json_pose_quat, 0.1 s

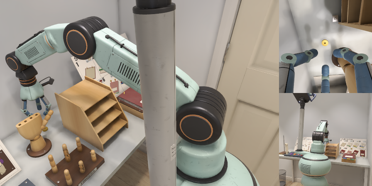R 592 233 864, -1 0 -100, -91 41 1, 39, tips 0 -28 146, 24 14 146, -24 14 147. Base. Camera -217 412 1482, 58 -57 -59, -69 -72 1
{"arm": {"position": [0.592, 0.233, 0.864], "rotation": [0.004, 0.543, -0.840, -0.002], "gripper": 0.039, "thumb": [0.000, -0.028, 0.146], "index": [0.024, 0.014, 0.146], "middle": [-0.024, 0.014, 0.147]}, "base": [0.000, 0.000, 0.000]}

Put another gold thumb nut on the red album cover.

{"arm": {"position": [0.592, 0.232, 0.824], "rotation": [0.004, 0.579, -0.815, -0.002], "gripper": 0.040, "middle": [-0.025, 0.014, 0.147]}}
